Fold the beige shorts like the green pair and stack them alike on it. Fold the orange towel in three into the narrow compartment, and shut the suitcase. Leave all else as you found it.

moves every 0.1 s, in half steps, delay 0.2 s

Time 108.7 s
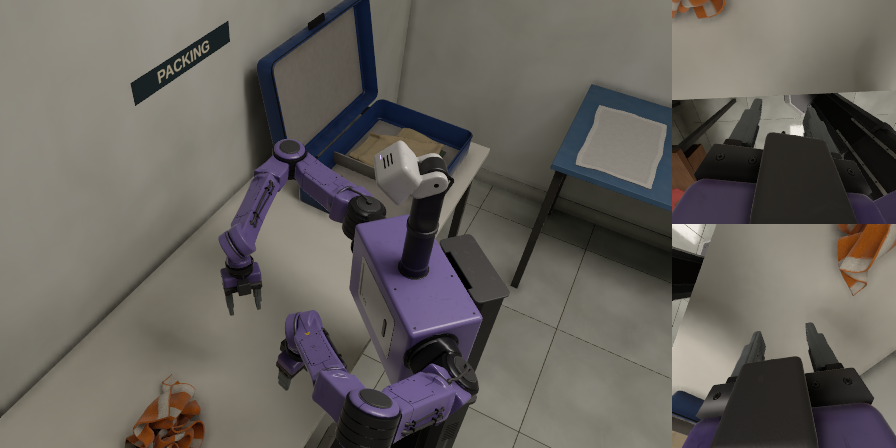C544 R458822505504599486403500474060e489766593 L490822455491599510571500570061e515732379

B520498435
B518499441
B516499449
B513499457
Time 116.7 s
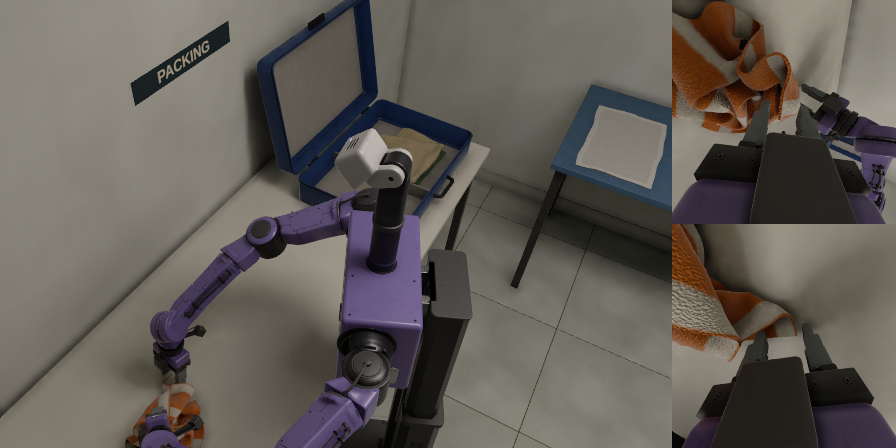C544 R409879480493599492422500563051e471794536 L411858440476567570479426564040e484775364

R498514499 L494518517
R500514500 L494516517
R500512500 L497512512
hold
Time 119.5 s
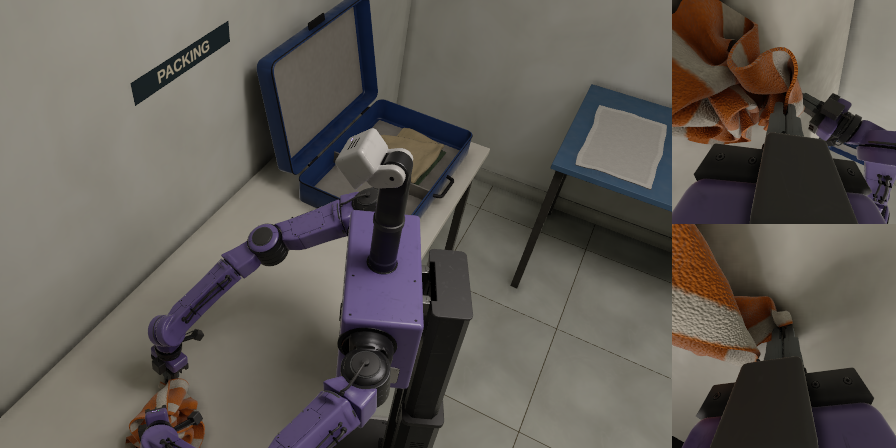C544 R408881478493599491422500563006e472795532 L409861444476567570479426564005e481778367

L497500501
hold
hold
hold
L500500500
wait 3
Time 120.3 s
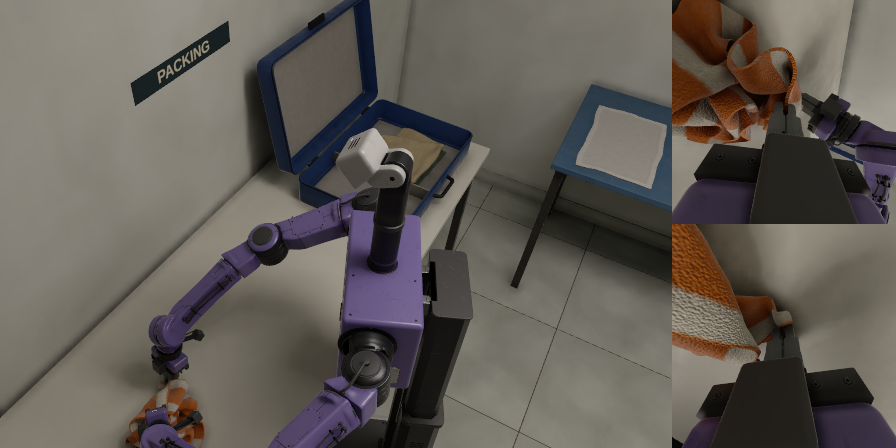C544 R408881478493599491422500563006e472795532 L410861444476567570479426564005e481777367

L498502499501500498510
L498500499501500498504
hold
L497500501500500500508
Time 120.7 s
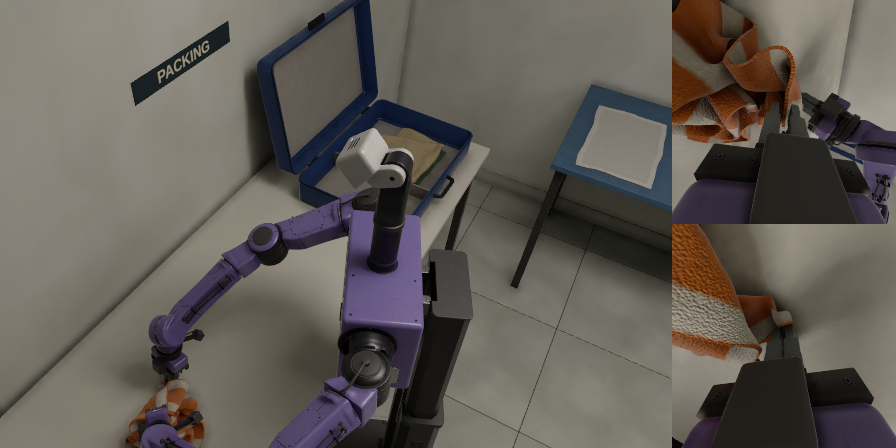C544 R408881478493599491422500563006e472795532 L410861444476567570479426563008e481778367

L497500501
hold
hold
L499498497
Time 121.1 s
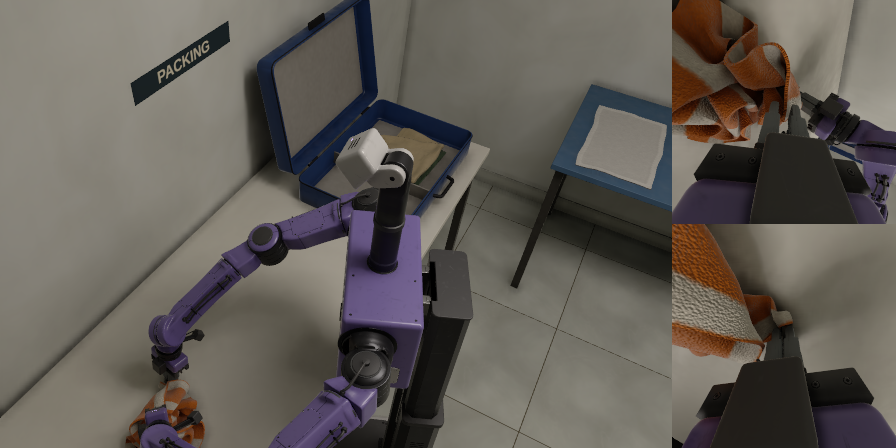C544 R408881478493599491422500563006e472795532 L409861444476567570479426563016e481777367

L500496496
L501494494
L501494494
hold
hold
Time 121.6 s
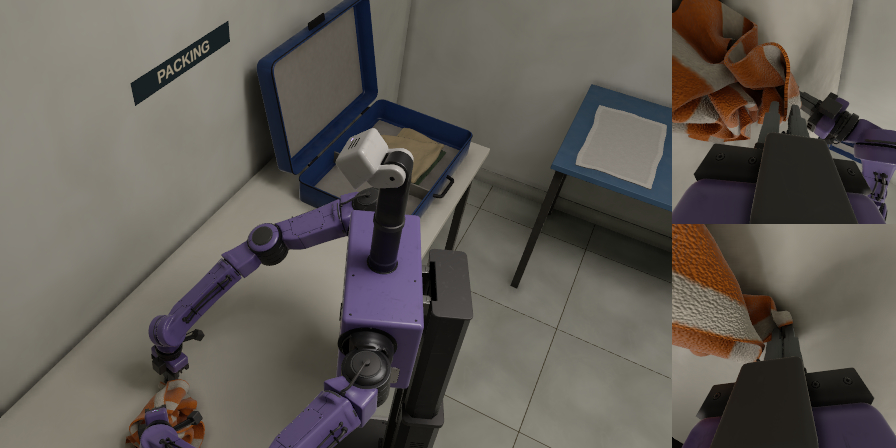C544 R408881478493599491422500563006e472795532 L410860443476567570479426563016e482777366

hold
L497502501500500500493
L498500499
hold
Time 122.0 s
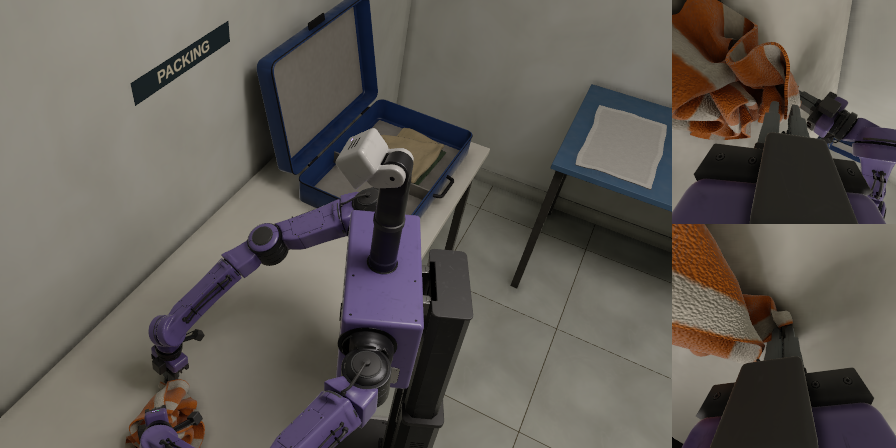C544 R408881478493599491422500563006e472795532 L410859443476567570479426563009e482777366

hold
hold
L499502502500500500492
L500500500
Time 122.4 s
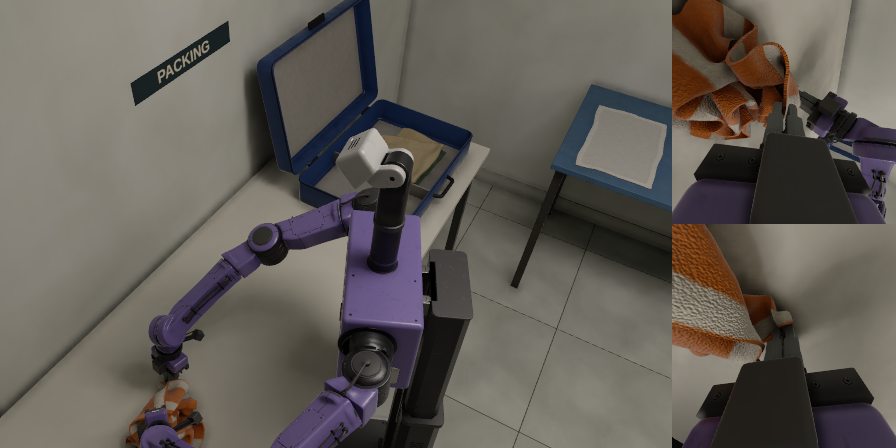C544 R408881478493599491422500563006e472795532 L410859443476567570479426563008e482776366

hold
L498500499
hold
hold
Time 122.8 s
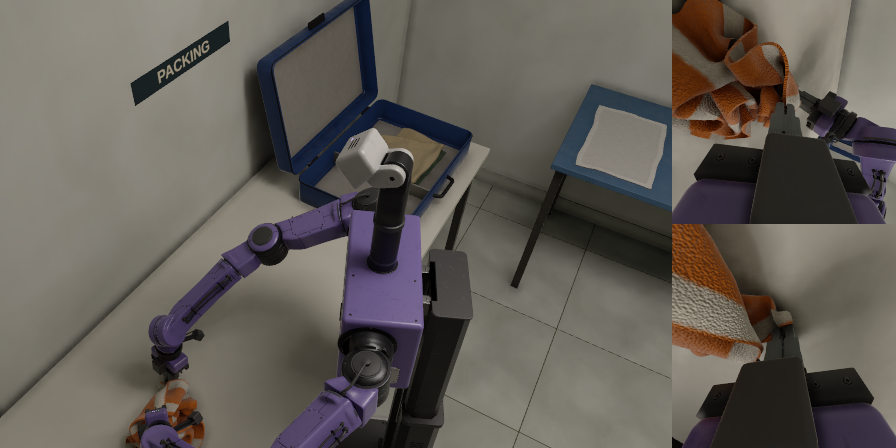C544 R408881478493599491422500563006e472795532 L410859443476567570479426563002e482776366

hold
hold
hold
L500502500
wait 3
R503486508 L496488498
R505464513 L496476498
R507442519e484470559 L495464496
R510432520 L499460497
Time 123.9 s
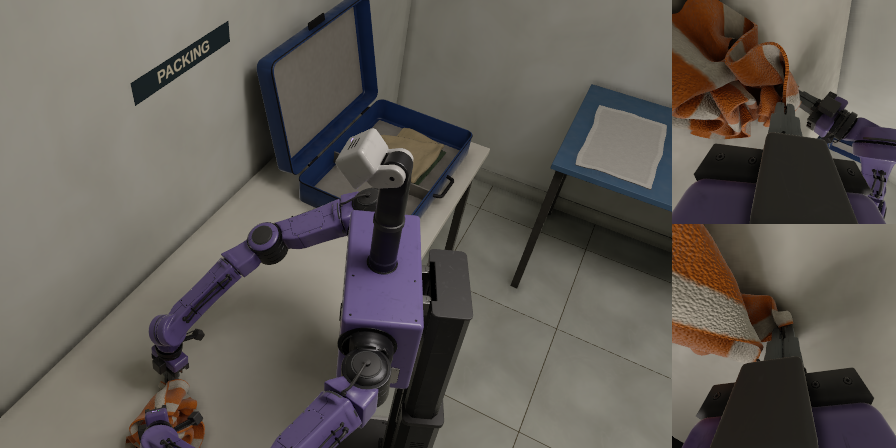C544 R408879479493599492422500563006e471793535 L410858443476567570479426563002e482775366

R511430518 L500460496
R511428518 L500458496501500498500
R511424518499496502500 L499452497503492493500
R510416522499490506500e496454560 L500440500505484485500
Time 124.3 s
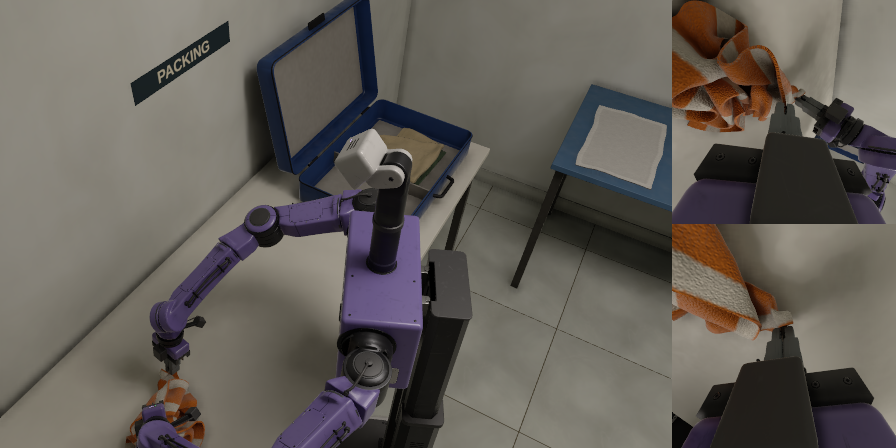C544 R410868482493599492422500563006e469789543 L410852442476567570479426564002e483773364

R508410526498486510500e499456564 L505432503507478481500
R510406527499484511500e505454564 L505428503506476478500
R510406527499484513500e507452561 L505430503506476478500
R510406525499484511500e510452558 L504430502507476477500
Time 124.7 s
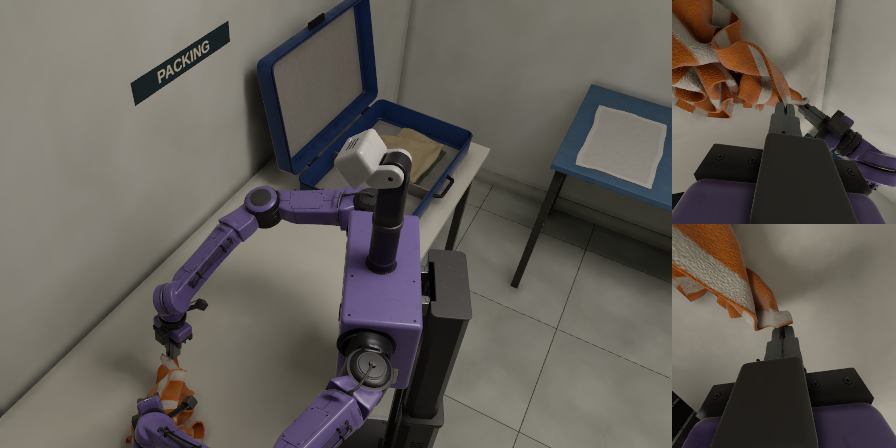C544 R412852486488599490418496558006e469779556 L410840442475567570465426558002e486764362

R509408524499484511500e512452554 L504430502508476477500
R508408526499484511500e513456548 L504430500508476477500e512474497
R510408525499484511500e516456545 L505430503508476479500e520458496
R510406525499484511500e517460543 L505430503506476478500e518456500
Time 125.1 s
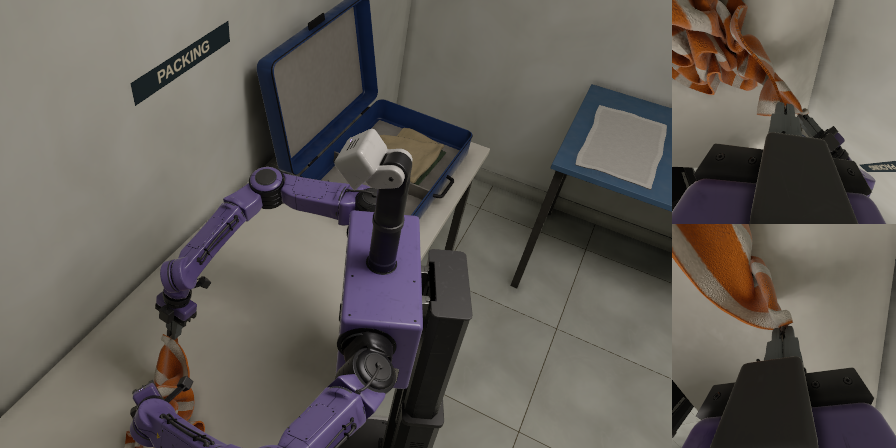C544 R413838490483598488414491551006e470773563 L410830442474568569450429550002e488759362

R510406525499484511500e520458542 L505428503506476478500
R508406526499484513500e521462541 L505430503507476477500
R508406526499484513500e522464539 L504430500508476477500
R509408524499484511500e521466534 L504428502508476479500
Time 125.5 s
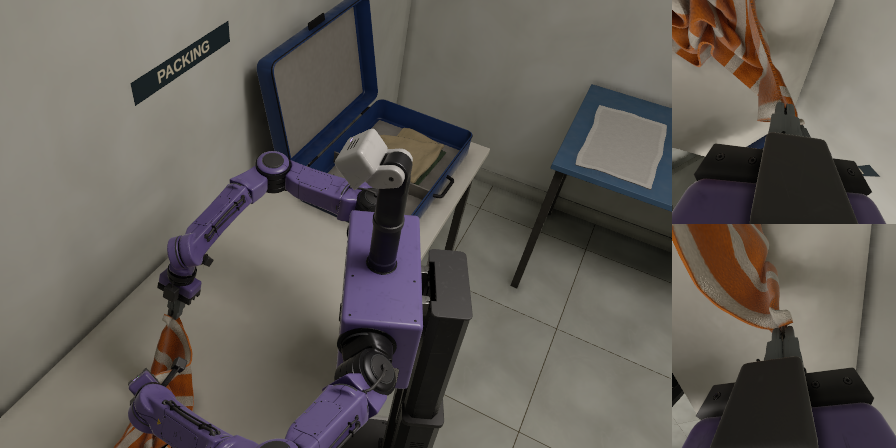C544 R415822494478596486411486543006e473765571 L411817442473569567435435539002e491751361

R507406523499484511500e521466530 L504420506506480483500
R505404522499486511500e522466528 L504412511503486488500
R502402523499486511500e520468523 L502404514502490490500
R502402523499486511500e519468520 L501402516502492492500
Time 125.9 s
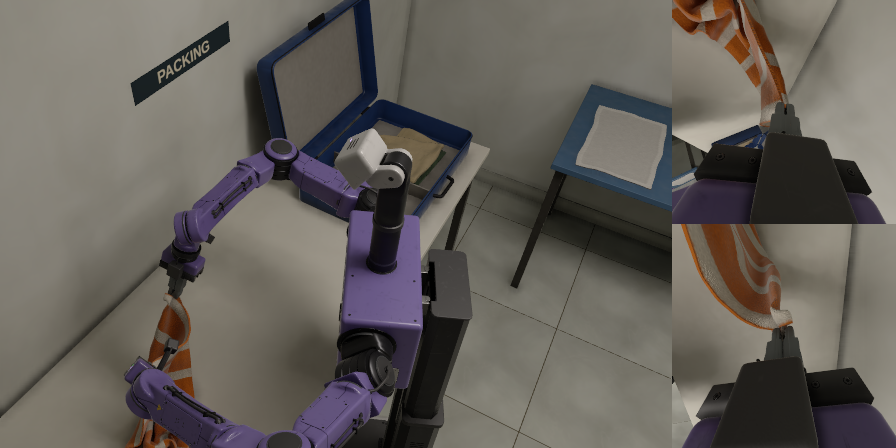C544 R416803499472594482408479534006e478758578 L412803443472569566422443527002e495743362

R501402521499486511500e518470517 L500402515502490492500
R501402522499486511500e519470516 L500402513502490492500
R501404522499486511500e518470513 L502402514504490491500
R501402522498486510500e517470510 L502402514504492491500
